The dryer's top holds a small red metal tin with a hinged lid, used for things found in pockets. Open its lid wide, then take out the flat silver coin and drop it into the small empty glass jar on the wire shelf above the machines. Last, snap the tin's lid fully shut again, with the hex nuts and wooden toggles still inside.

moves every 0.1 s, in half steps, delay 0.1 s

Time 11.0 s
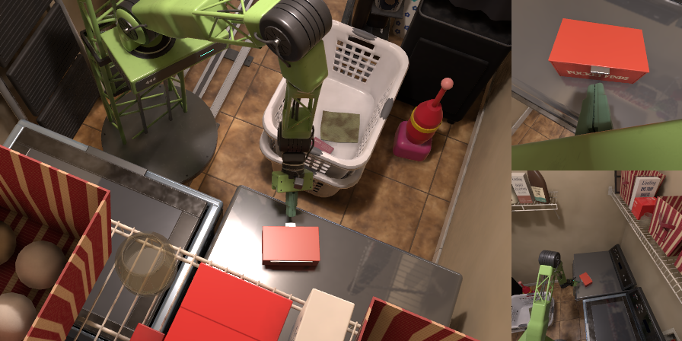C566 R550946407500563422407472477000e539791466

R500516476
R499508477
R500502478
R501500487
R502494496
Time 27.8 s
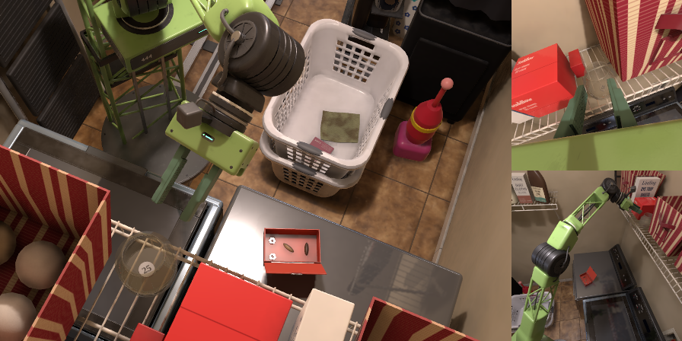C566 R483705325451543424416500554035e473723470

R530502550
R520502530
R511502516
R506500508
hold
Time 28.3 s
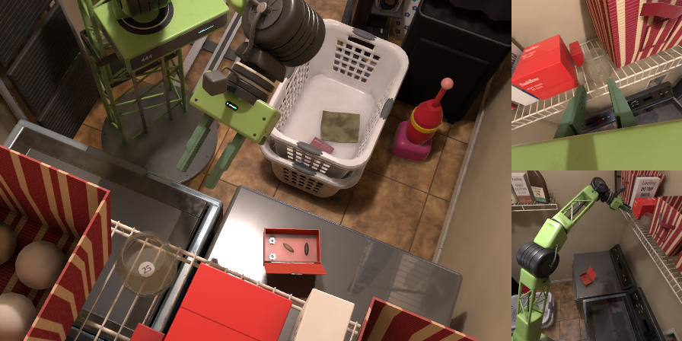C566 R490705336451544425416500555035e474716482

hold
hold
hold
R509526513506498498500
R519554528512494496500
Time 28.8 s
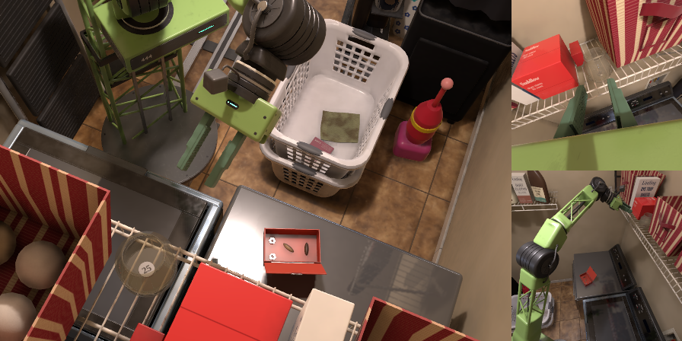C566 R490708336452545425416500554035e474716483

R528576541517492493500
R533590548522492492500
R534600549526492492500
R536602548526490492500
R535600551523490491500
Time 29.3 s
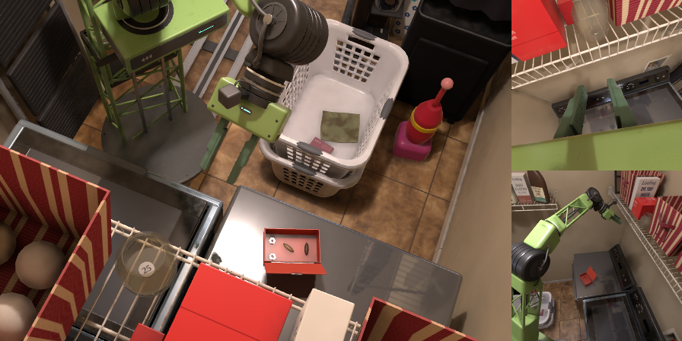C566 R498729347459560431412496548035e472712491

R534600549522490492497
R535602547520490494500
R532602546520490494495
R531602544519490496500
R533600541518490497500
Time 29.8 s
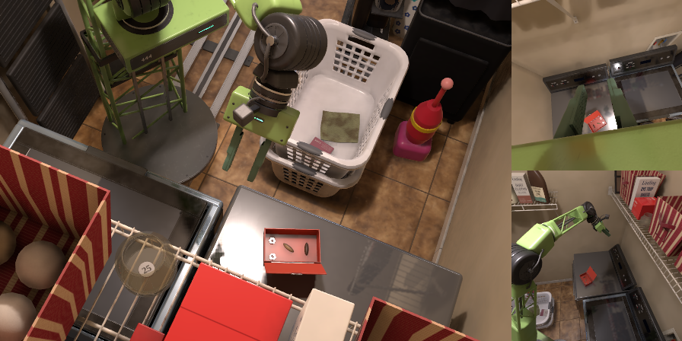C566 R508759361470574440408493537035e471708499

R532600539515490497500
R529602538512488496494
R528602537510488500500
R528602534510488500496
R532604532508488502500
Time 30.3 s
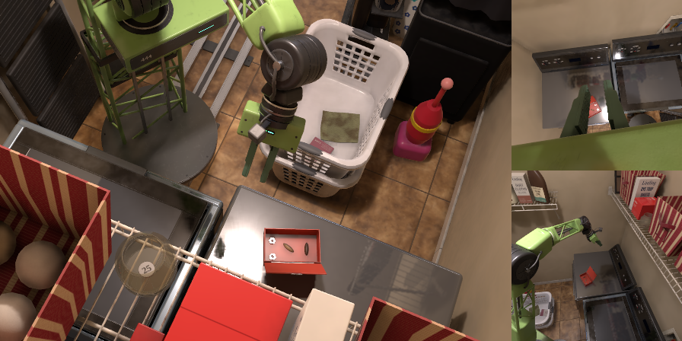C566 R516786371476581446404490527019e473708501

R526602531507488500496
R526602531506488501500
R529602531506490501496
R529604531507490503500
R526604531508488502497
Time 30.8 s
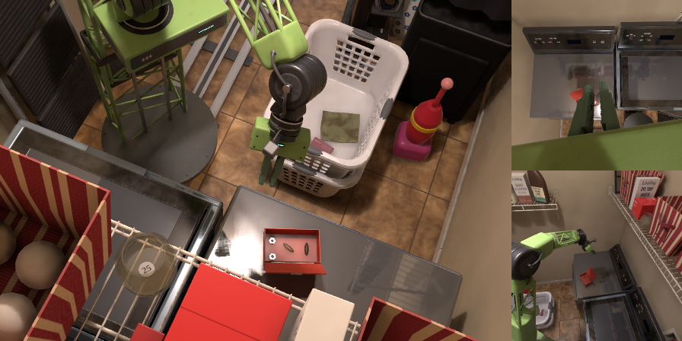C566 R523811378480583448402487517011e477710499

R525604529507488500500
R525604529506488501500
R527604528504488502500
R525604526506488501500
R525604526506488501500
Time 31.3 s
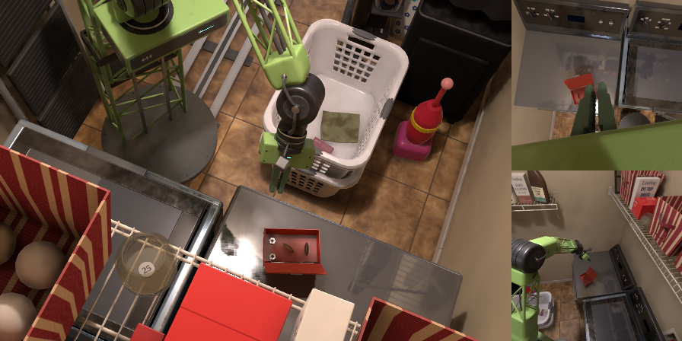C566 R530839385484585450401485506007e485714493

R526604523504488502493
R525606522504488502500
R522606521504488502500
R521606520504488502500
R522606518504486502500
